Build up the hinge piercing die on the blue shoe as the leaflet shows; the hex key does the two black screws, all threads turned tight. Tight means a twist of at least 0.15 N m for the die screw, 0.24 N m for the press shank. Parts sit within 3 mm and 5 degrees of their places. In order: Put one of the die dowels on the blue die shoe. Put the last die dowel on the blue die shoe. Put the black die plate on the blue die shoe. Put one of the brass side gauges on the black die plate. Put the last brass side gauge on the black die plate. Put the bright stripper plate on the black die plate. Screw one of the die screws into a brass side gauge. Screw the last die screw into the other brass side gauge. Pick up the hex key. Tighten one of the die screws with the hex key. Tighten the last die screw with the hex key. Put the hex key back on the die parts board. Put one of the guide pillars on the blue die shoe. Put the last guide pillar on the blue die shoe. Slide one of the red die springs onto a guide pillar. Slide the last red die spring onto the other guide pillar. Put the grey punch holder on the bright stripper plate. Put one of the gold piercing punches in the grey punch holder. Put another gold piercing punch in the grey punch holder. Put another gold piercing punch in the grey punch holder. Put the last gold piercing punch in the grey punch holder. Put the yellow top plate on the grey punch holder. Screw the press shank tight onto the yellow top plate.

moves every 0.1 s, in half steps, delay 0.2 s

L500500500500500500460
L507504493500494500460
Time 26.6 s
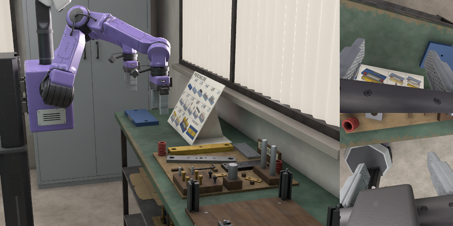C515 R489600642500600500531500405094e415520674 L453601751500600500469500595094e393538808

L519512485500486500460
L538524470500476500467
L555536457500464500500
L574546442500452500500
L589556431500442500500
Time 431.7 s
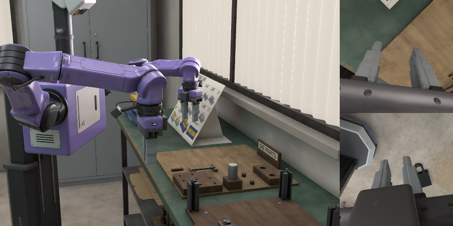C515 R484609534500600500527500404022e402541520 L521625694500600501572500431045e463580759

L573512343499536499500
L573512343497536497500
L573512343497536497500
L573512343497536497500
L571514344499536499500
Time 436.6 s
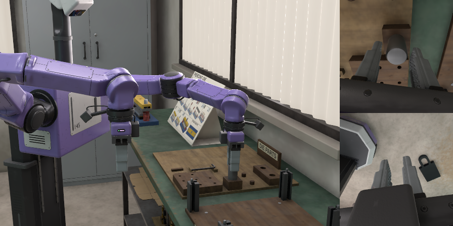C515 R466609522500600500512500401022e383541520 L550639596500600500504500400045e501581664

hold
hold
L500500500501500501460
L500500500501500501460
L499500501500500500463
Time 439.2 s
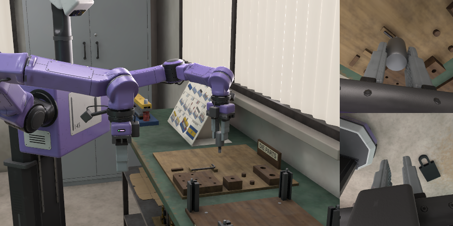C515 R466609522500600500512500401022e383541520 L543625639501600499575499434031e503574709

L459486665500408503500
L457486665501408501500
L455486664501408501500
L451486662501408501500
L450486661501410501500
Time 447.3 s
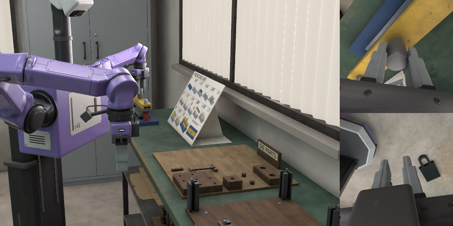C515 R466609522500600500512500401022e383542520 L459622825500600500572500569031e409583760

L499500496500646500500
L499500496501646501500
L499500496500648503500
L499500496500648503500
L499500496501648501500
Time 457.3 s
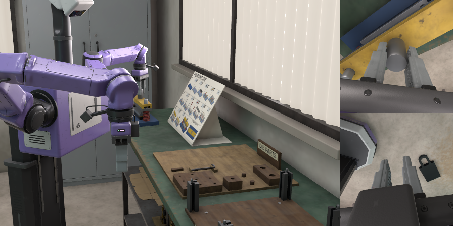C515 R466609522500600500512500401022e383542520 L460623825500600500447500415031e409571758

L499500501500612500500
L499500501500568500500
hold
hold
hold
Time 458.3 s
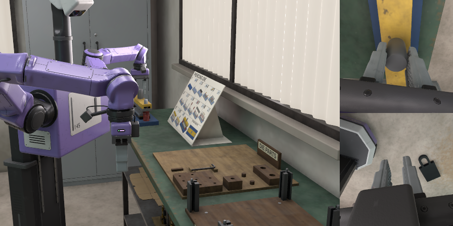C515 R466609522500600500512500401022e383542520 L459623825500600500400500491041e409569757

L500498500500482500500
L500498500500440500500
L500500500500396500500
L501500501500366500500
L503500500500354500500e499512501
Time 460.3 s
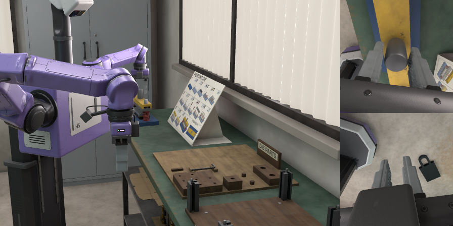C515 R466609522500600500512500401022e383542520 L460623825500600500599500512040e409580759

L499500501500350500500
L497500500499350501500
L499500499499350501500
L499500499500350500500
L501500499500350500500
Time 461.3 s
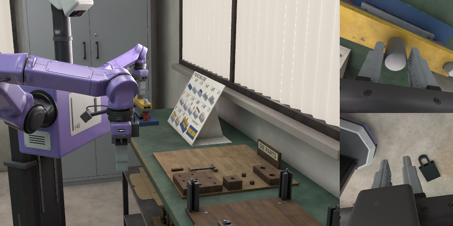C515 R466609522500600500512500401022e383542520 L459623825500600500440500580040e412592760

L500500500500368500500
L500500500500410500500
hold
hold
hold
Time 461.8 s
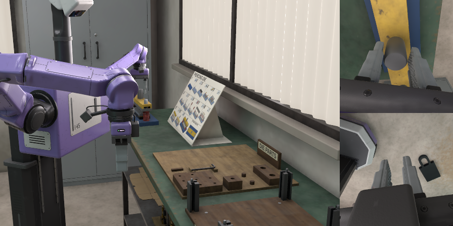C515 R466609522500600500512500401022e383542520 L459623825500600500400500497040e414597760

hold
L501500499500500500460
hold
L500500500
hold
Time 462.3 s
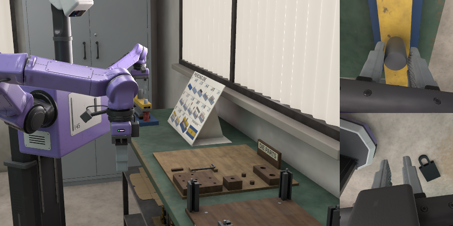C515 R466609522500600500512500401022e383542520 L459623825500600500400500490031e415598760

L499500499499504499500
L499500499499538499500
L499500499500584500500
L497500500500622500500
L499500501500642500500
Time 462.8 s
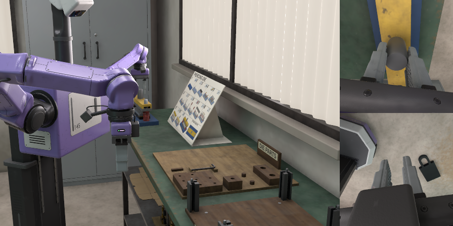C515 R466609522500600500512500401022e383542520 L459623825500600500400500500031e415597761

L499500501500648500500
L499500501500650500500
L499500501499652501500
L499500501499652501500
L499500501499652501500
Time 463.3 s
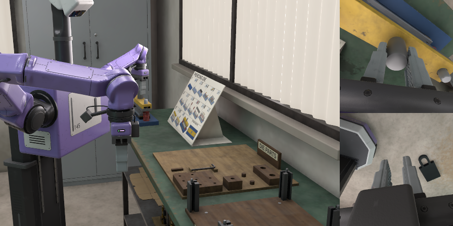C515 R466609522500600500512500401022e383542520 L460623825500600500443500582031e412593760

L499500501499650501500
L499500501499650501500
L499500501499652501500
L500500503500652500500
L500500503501652501500
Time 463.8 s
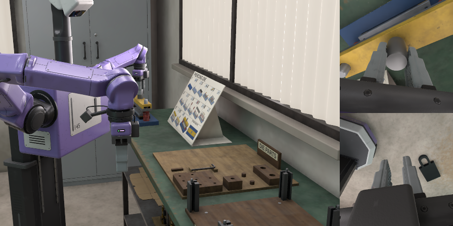C515 R466609522500600500512500401022e383542520 L460623825500600500543500590031e410587760

L500500503501652501500
L500500503501652501500
L500500503501650501500
L500500503501650501500
L500500503501650501500
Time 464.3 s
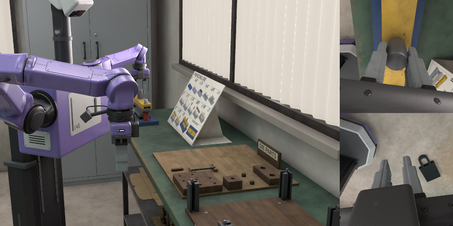C515 R466609522500600500512500401022e383542520 L460623825500600500600500508031e409581759

L500500503501652501500
L501500501501652501500
L501500501501650499500
L501500501501650499500
L501500501501650499500
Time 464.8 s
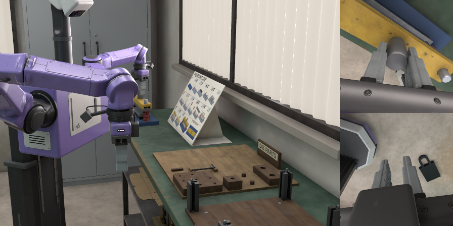C515 R466609522500600500512500401022e383542520 L459623825500600500556500417031e409576759

L501500501501650499500
L501500501501650499500
L500500500501650499500
L500500500501650499500
L500500500500650500500
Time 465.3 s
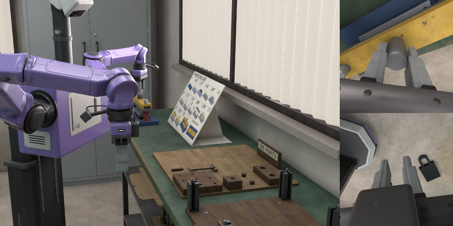C515 R466609522500600500512500401022e383542520 L459623825500600500457500410031e409572758

L500500500500648500500
L500500500500614500500
hold
L500500500500528500500
hold
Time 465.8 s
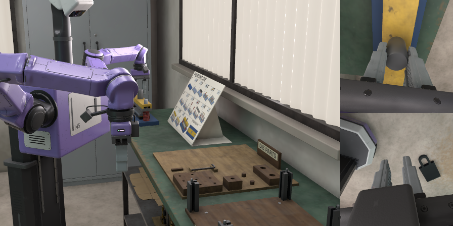C515 R466609522500600500512500401022e383542520 L459623825500600500401500484031e410569758

hold
hold
L500500500500500500510
L500500500500500500509
hold
hold
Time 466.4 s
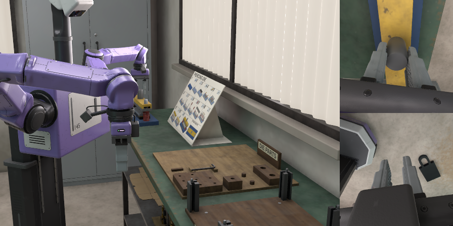C515 R466609522500600500512500401022e383542520 L459623825500600500400500491039e410569758

L500500500500482500500
L500500500500440500500
L500500500500396500500
L500498500500366500500e497506500
L500498500501354499500
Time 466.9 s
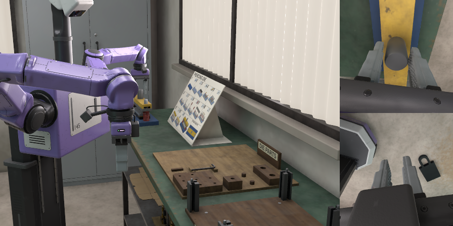C515 R466609522500600500512500401022e383542520 L459624825500600500402500481040e410569758

L501498499501350499500
L500500500501350499500
L501500499500350500500
L500500500500350500500
L500500500500350500500
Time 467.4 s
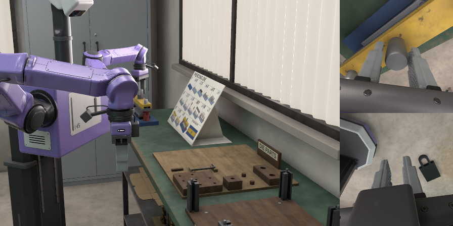C515 R466609522500600500512500401022e383542520 L460623825500600500461500408040e409571758

L500500500500350500500
L500500500500350500500
L500500500500350500500
L500500500500350500500
L500500500500350500500
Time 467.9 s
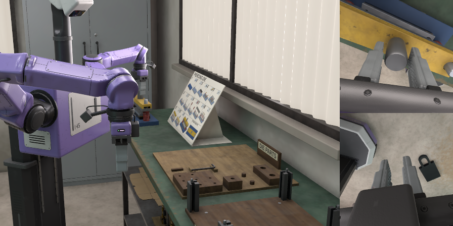C515 R466609522500600500512500401022e383542520 L460623825500600500560500420040e409575759

L500500500500350500500
L500500500500350500500
L500500500500350500500
L500500500500350500500
L500500500500350500500
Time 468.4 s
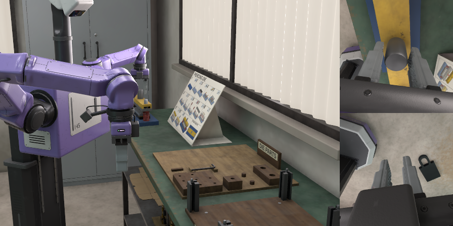C515 R466609522500600500512500401022e383542520 L460623825500600500599500512040e409580759

L500500500500350500500
L500500500499350501500
L500500500499350501500
L500500500500350500500e508524503
L500500500500350500500
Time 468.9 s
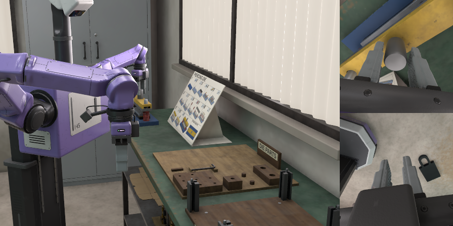C515 R466609522500600500512500401022e383542520 L460623825500600500539500592040e410586760

L499500499500350500500
L499500499500350500500
L500500500500350500500
L500500500500352500500
L500500500500352500500
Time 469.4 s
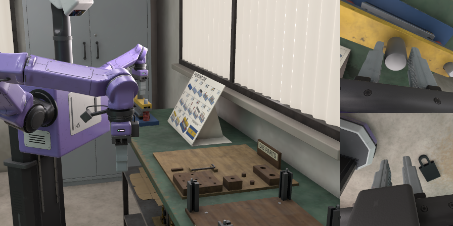C515 R466609522500600500512500401022e383541520 L459623825500600500440500580040e412592760

L501500499500368500500
L501500499500410500500
hold
hold
hold
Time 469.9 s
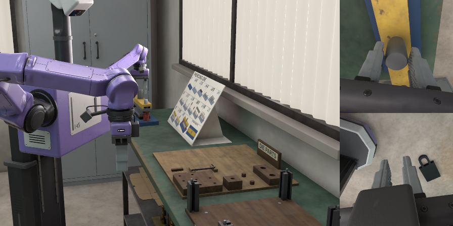C515 R466609522500600500512500401022e383541520 L460623825500600500400500497040e414597760

hold
L500500500500500500460
hold
hold
hold
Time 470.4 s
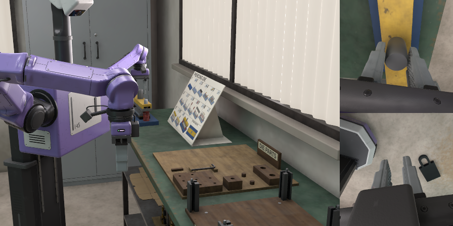C515 R466609522500600500512500401022e383541520 L460623825500600500400500490031e415598760

L500500500500504500500
L500500500500538500500
L500500500500582500500
L500500500500622500500
L499500501500642500500
L499500501499648501500
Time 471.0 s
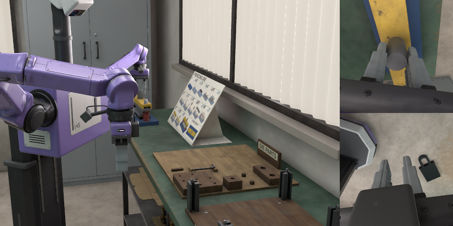C515 R466609522500600500512500401022e383541520 L460623825500600500401500515031e414597760

L499500501499650501500e487458501
L499500501499650501500
L499500501500650500500
L499500501501648501500
L499500501501650501500
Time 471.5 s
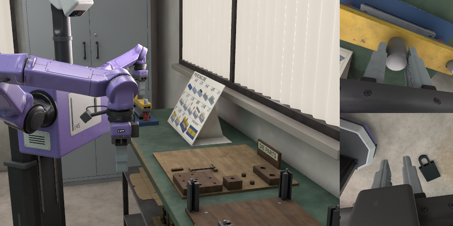C515 R466609521500600500512500401022e383542520 L460623825501600500463500593031e411591760

L500500503501650501500
L500500503501650501500
L500500503501650501500
L500500503501650501500
L500500503501650501500
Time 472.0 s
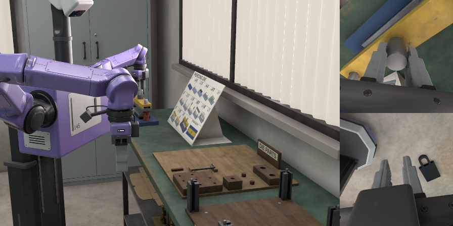C515 R466609521500600500512500401022e383542520 L460624825500600499561500579031e410585760

L500500503501650501500
L501500501503650500500
L501500501503650500500
L501500501501650499500
L501500501501650499500
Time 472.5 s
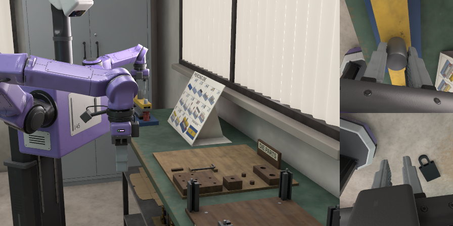C515 R466609522500600500512500401022e383542520 L459624825500600499599500486031e409579759

L501500501501650499500
L501500501501650499500
L501500501501650499500
L501500501501650499500
L500500500501650499500
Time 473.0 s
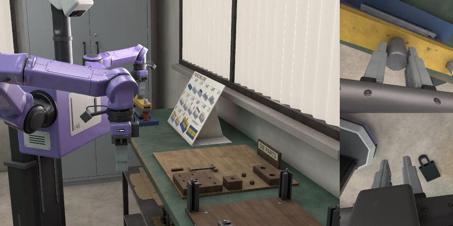C515 R466609522500600500512500401022e383542520 L459624825500600500538500407031e409574759

L500500500500650500500
L500500500500650500500
L500500500500650500500
L500500500500650500500
L500500500500648500500
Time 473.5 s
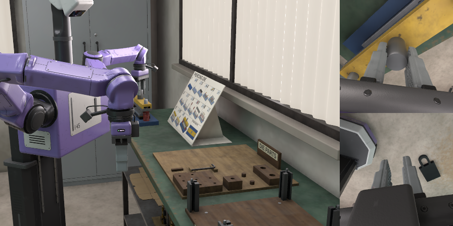C515 R466609522500600500512500401022e383542520 L459624825500600500439500421031e409571758

L500500500500612500500
L500500500500566500500
L500500500500528500500
hold
hold
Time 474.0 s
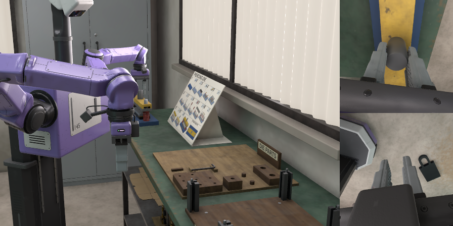C515 R466609522500600500512500401022e383542520 L460624825500600500401500488031e410569757

hold
L500500500500500500510
L500500500500500500509
hold
hold
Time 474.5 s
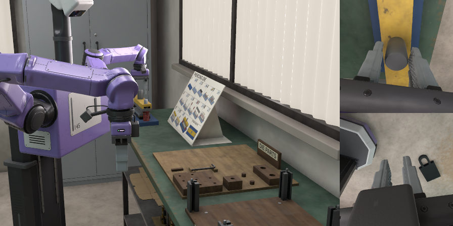C515 R466609522500600500512500401022e383542520 L460624825500600500400500491041e410569757

L500498500500484500500
L500498500500446500500
L500500500500406500500
L501500499500378500500
L501500499500368500500
L501500499500366500500e497508500
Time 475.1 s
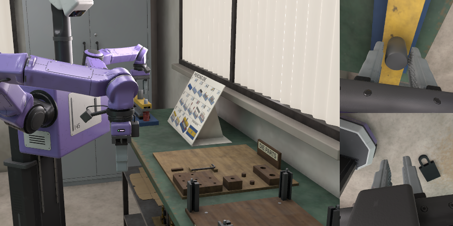C515 R466609522500600500512500401022e383542520 L460624825500600500408500460040e410569758

L500500500500364500500
L500500500501364499500
L500500500501364499500
L500500500501364499500
L500500500500364500500
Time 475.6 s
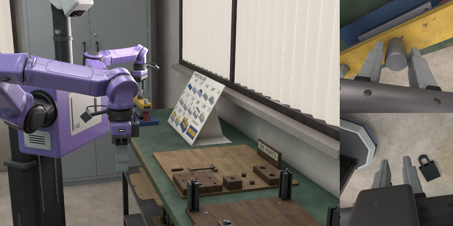C515 R466609522500600500512500401022e383542520 L460624825500600500478500402040e409571758

L500500500500364500500
L500500500500366500500
L500500500500366500500
L499498501500366500500
L499500501500364500500
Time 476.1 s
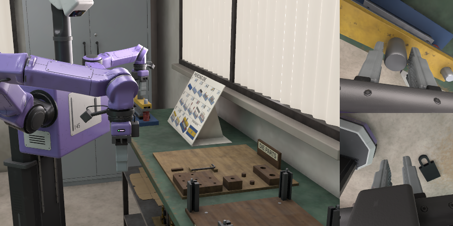C515 R466609522500600500512500401022e383542520 L460624825500600500566500425040e409575759

L499500501500364500500
L500500500500364500500
L500500500500380500500
L500500500500420500500
hold
